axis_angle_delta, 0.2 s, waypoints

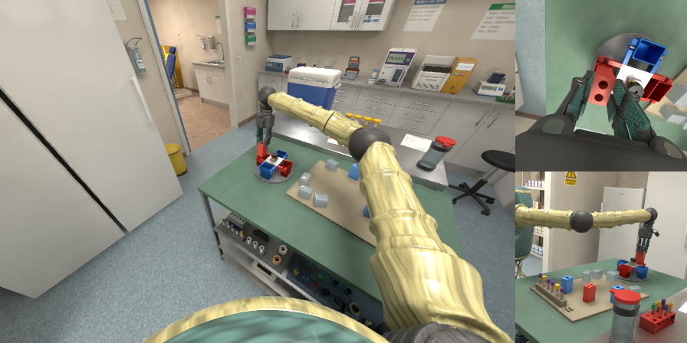R 934 -213 167, -7 8 -99, -72 -70 0, 32. Base. Head -12 40. Camera 134 -18 638, 75 -15 -64, -20 -98 0

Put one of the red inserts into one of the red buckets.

position: 0.2 -0.2 -0.2; rotation: -0.86 -0.51 -0.02 0.4; gripper: 1.7
base: 0.0 0.0 0.0
head: 0.1 0.0
